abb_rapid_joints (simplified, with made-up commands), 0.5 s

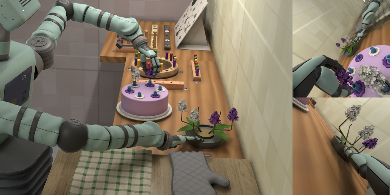R joints 89 15 -83 54 -130 23 -151, 651 139 -18, 25 25 -93, 65 67 36, 25, tips 47 87 62, 23 122 80, 4 128 86. L joints 93 120 -97 103 157 -44 -43, 455 479 142, 20 -12 -97, -84 48 -24, 33, tips 13 -14 105, 20 -60 105, 5 -59 105. Torso joints 203. Base. Camera 837 -1318 857, -20 89 -41, 97 23 4
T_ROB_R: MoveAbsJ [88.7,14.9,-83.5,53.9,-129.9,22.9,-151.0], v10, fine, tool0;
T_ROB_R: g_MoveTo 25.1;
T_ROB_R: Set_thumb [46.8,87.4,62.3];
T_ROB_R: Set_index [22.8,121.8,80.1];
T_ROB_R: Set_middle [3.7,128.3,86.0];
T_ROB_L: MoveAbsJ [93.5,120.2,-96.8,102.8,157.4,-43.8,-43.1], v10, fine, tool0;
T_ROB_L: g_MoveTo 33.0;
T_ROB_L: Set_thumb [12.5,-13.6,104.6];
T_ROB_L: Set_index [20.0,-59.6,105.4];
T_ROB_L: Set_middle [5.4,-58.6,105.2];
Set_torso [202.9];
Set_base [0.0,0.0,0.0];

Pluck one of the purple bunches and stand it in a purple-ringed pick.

T_ROB_R: MoveAbsJ [88.8,14.8,-83.9,53.6,-129.0,23.3,-151.6], v10, fine, tool0;
T_ROB_R: g_MoveTo 21.4;
T_ROB_R: Set_thumb [46.8,87.2,62.4];
T_ROB_R: Set_index [22.8,120.4,81.9];
T_ROB_R: Set_middle [3.6,124.3,90.3];
T_ROB_L: MoveAbsJ [93.1,119.8,-97.1,102.7,157.3,-43.4,-43.3], v20, fine, tool0;
T_ROB_L: g_MoveTo 18.0;
T_ROB_L: Set_thumb [13.2,-20.1,103.6];
T_ROB_L: Set_index [19.6,-55.1,104.5];
T_ROB_L: Set_middle [5.4,-55.5,104.2];
Set_base [0.0,-0.2,0.0];
